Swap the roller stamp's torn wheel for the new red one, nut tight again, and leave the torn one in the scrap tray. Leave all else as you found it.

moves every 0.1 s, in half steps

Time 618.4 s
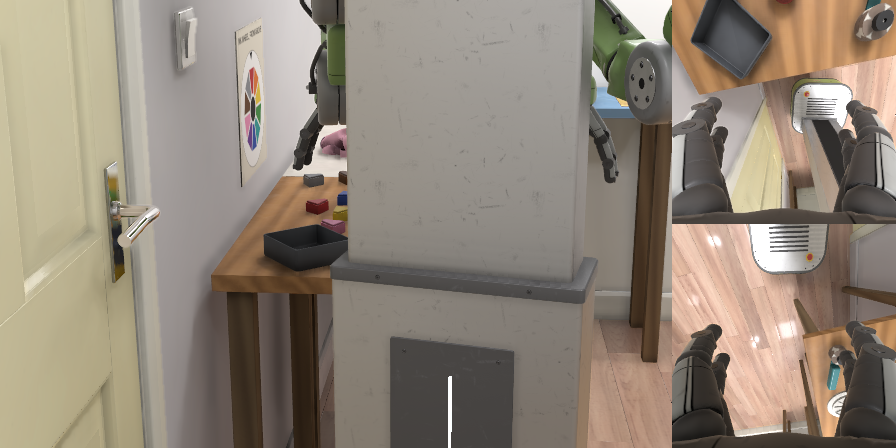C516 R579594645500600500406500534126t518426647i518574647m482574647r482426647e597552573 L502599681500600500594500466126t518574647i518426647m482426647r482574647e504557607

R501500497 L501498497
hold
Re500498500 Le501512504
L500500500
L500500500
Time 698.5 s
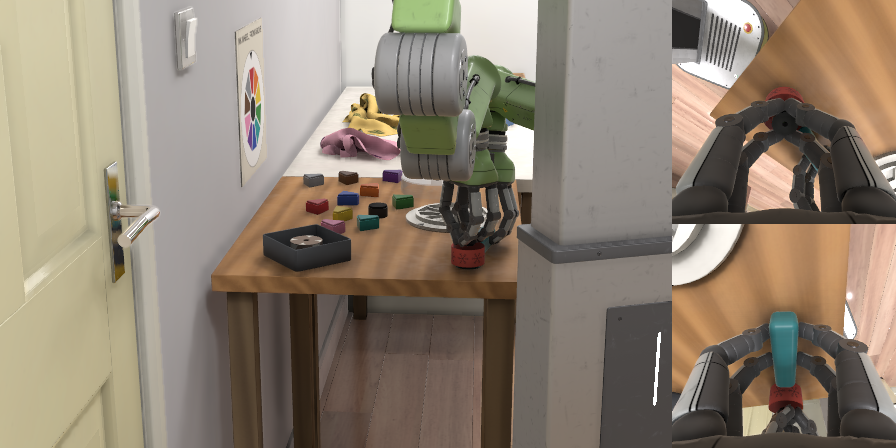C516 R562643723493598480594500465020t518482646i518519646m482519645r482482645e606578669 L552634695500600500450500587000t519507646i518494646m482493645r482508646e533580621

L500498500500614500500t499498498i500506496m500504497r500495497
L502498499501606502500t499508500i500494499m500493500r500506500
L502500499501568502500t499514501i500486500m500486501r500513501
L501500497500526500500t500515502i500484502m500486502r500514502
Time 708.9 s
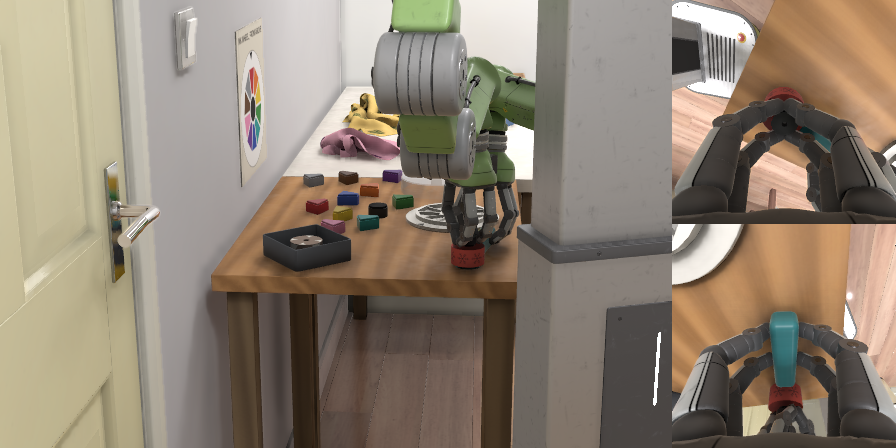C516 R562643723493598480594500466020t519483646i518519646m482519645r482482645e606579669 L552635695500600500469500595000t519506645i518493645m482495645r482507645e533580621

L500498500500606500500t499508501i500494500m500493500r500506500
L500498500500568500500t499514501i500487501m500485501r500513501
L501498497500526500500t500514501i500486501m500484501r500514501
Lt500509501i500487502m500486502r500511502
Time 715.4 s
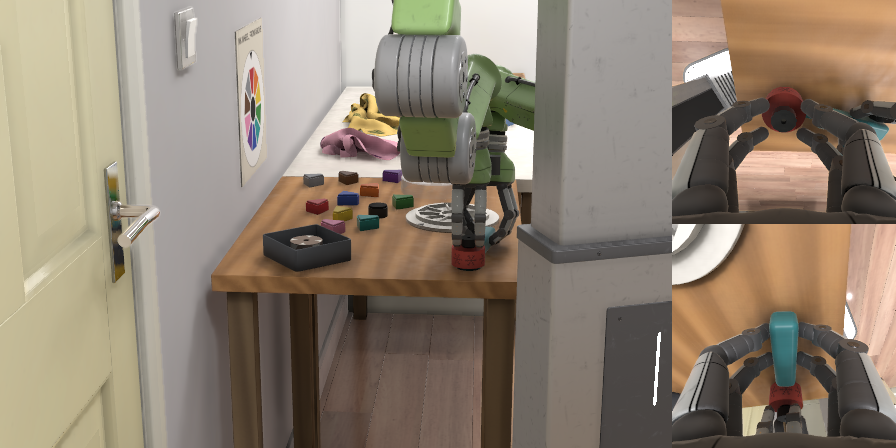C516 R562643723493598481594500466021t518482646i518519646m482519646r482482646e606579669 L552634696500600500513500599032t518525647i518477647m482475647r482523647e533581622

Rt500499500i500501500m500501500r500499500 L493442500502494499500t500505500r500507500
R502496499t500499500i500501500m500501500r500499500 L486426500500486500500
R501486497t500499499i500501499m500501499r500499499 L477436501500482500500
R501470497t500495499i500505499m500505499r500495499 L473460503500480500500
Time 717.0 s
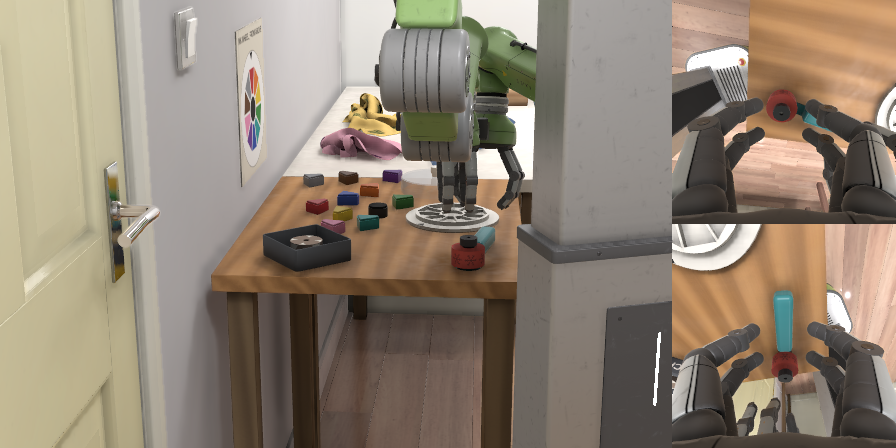C516 R562626723493598480594500466049t518467646i518533646m482533647r482468646e606572669 L547619696500600500499500600044t518530647i518470647m482470646r482530647e533574623

hold
hold
hold
hold
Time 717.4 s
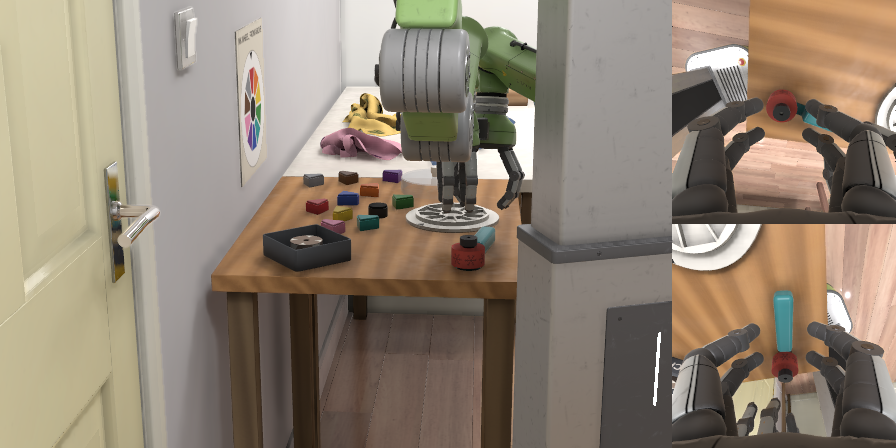C516 R562626723493598480594500466049t518467646i518533646m482533647r482468646e606572669 L547619696500600500499500600044t518530647i518470647m482470646r482530647e533574623

done
